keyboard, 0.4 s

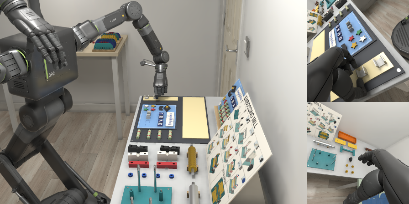R -293 291 868, -1 100 0, 89 1 -45, 96, tips 15 -12 123, 21 106 124, 4 106 125, -13 107 122, -28 104 102. L 5 811 1722, -1 100 0, 8 0 100, 15, tips 17 -26 107, 17 -68 108, 6 -43 74, -10 -40 66, -22 -39 59. Base. Camera 818, -1 44 90, 100 2 0

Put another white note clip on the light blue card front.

L> f5
